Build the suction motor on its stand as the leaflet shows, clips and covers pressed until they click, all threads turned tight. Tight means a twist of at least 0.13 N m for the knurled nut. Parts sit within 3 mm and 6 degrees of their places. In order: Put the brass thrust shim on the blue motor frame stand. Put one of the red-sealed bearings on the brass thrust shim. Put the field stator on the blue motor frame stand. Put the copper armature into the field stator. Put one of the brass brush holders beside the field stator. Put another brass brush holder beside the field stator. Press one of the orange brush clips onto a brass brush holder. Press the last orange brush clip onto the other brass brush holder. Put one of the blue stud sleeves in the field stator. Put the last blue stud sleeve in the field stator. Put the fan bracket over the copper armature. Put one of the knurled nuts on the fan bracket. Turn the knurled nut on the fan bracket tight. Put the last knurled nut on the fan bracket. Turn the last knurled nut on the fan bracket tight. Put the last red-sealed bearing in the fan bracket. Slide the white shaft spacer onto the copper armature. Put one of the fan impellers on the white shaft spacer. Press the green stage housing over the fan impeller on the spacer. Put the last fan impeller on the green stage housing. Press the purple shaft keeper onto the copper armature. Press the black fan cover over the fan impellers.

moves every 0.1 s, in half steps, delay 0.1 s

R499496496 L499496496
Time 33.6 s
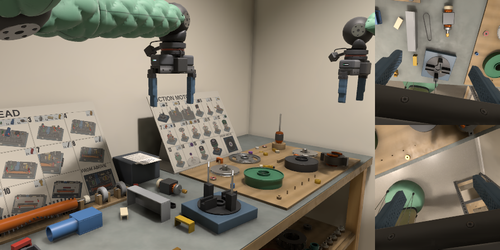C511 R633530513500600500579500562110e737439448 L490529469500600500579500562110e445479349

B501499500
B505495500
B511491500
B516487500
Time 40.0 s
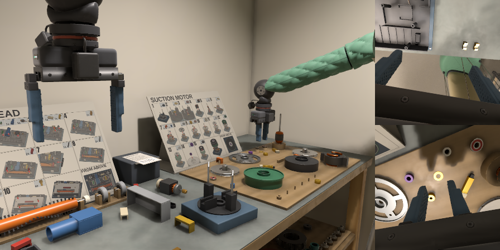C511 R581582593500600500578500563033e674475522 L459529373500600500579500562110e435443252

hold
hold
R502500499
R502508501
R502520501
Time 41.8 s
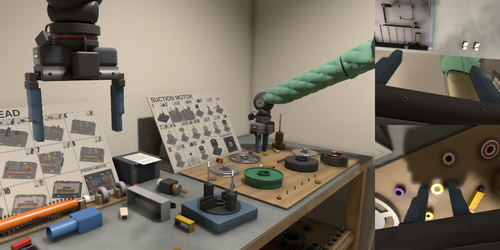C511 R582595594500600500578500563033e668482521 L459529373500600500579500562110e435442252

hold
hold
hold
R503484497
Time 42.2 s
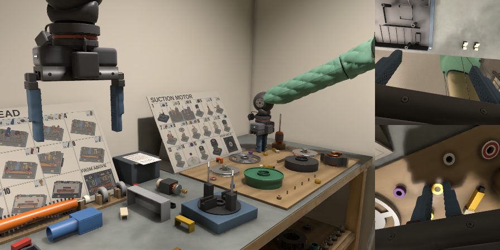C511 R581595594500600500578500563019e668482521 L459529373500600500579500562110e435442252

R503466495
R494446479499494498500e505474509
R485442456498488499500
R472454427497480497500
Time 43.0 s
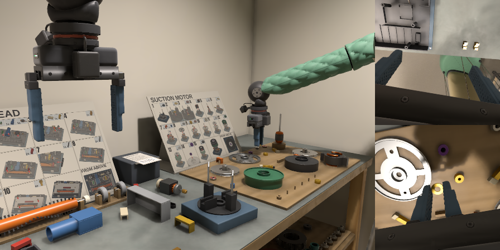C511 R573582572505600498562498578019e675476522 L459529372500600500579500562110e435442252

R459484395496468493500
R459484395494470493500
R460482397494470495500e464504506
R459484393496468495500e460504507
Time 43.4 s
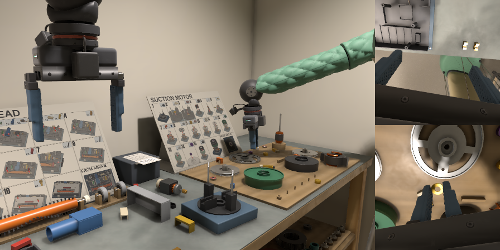C511 R564580550510599497543498590019e673475523 L459529373500600500579500562110e435442252

R459484395496470493500e454506507
R461486395496470493500e449512504
R460482397496470493500e447512503
R460484397496470495500e443510504
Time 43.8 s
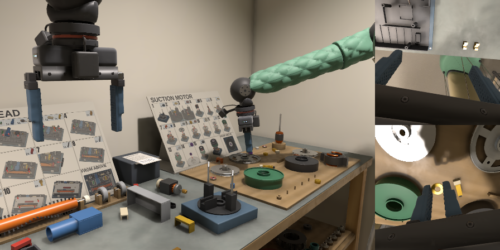C511 R555577528515599498521499598019e666475524 L459529373500600500579500562110e435443252

R460484399498470494500
R460484399500468494500
R459484395500468492500
R461484395500468492500
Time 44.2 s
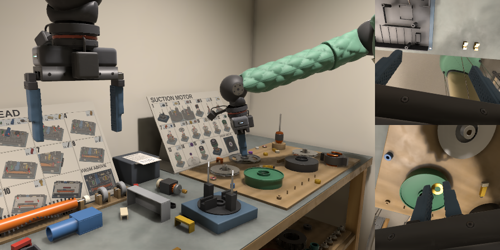C511 R546574507520598501499499600019e655477525 L459529373500600500579500562110e435443252

R460484397502470493500e418510497
R460484397502470493500e411508495
R458482400502470493500e405510490
R458484400500470494500e404512486
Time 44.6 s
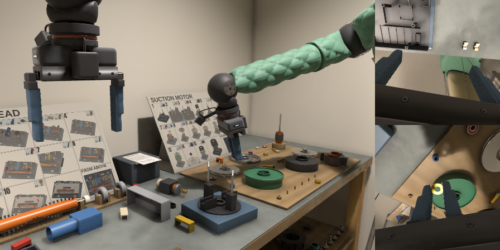C511 R537571485524597508476498597019e639479524 L459529373500600500579500562110e435443252

R460484397500468494500
R460484399500470494500
R461484401502470493500
R461486401502468493500
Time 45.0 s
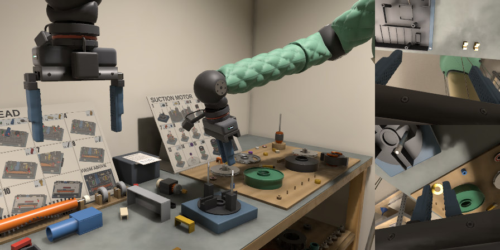C511 R528568464527595514455499589019e620482520 L459529373500600500579500562110e435443252

R462494405502468493500e396510464
R473516429501478496500e420514467
R483536455499488498500
R494542479
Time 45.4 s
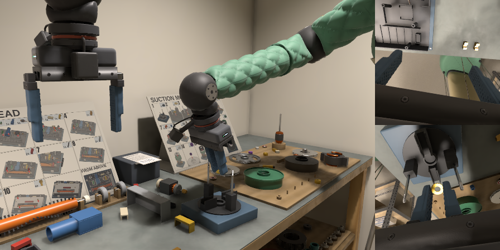C511 R521569446527594521439500579019e601484514 L459529372500600500579500562110e435443253

R500536494
R504530499
R504526499
R502514499
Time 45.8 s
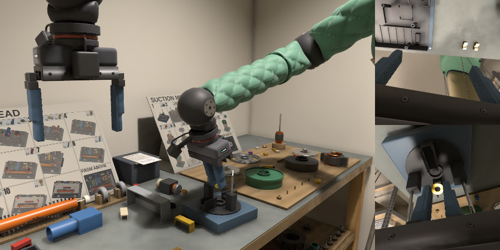C511 R520577445527594520438501579019e599489511 L459529373500600500579500562110e435443253

hold
R502498499
hold
hold
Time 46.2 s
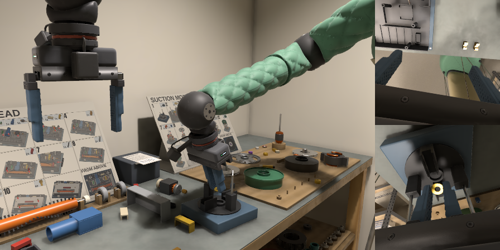C511 R520579445527594521438501579019e598490510 L459529372500600500579500562110e435443253

hold
R504498501
R504500501
hold
hold
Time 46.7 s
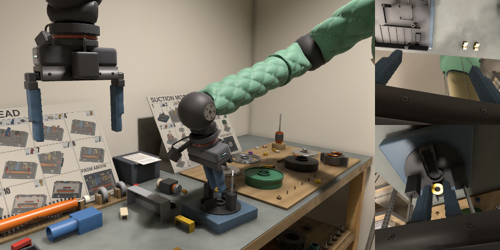C511 R520579445527594521438501579019e599490510 L459529373500600500579500562110e435443253

hold
R502510499
R504522499
R506526498
R506524500
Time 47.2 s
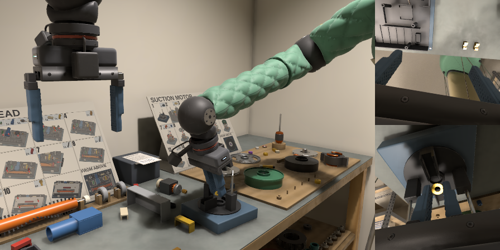C511 R521582445527594521438501579019e599491509 L459529373500600500579500562110e435443253

R504518499
R502512499
hold
hold
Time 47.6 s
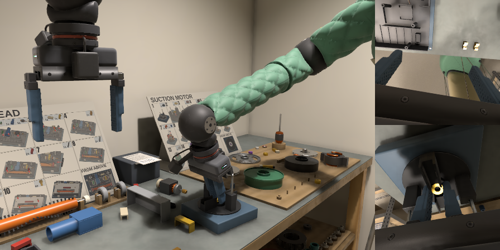C511 R521586445527594521438501579019e599494508 L459529373500600500579500562110e435443253

R502500499500500500510
R502500499500500500506
hold
hold
hold
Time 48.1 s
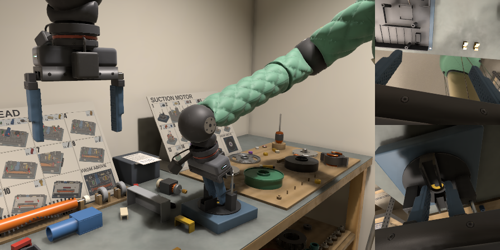C511 R521586445527594521438501579025e599494508 L459529373500600500579500562110e435443253

hold
R504482501
R504462501
R502438501e491468513
R505424503
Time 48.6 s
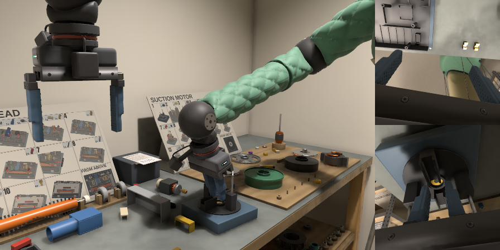C511 R521583445527594521438501579025e599492509 L459529373500600500579500562110e435443253

R515420516502504499500
R531428535502512499503
R550460558501522498500
R564492577501530498500
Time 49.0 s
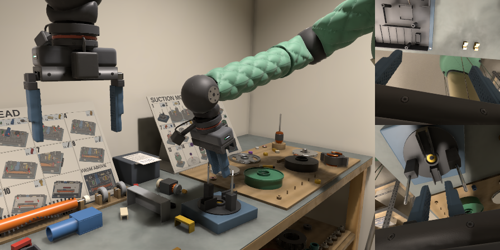C511 R523568448528594520441500581025e603484514 L459529372500600500579500562110e435443253

R567514587501534498500e584494525
R562520590501534498505e579492521
R544522595501534496500
R522522598501536496507
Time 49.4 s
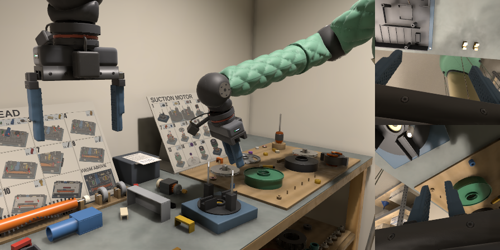C511 R536569466533593514461500592025e622482521 L459529373500600500579500562110e435443253

R495522597501536498500
R475522599501536498500
R458520593501534498500e471506494
R449518590501532498500e455506490
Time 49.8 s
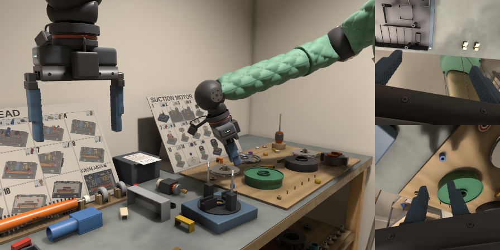C511 R536574486538592505486500599032e628483521 L459529372500600500579500562110e435443252

R448516580501528498500e450508487
R456514565500524500503e452512487
R474520541500514500500
R487522520502506501500
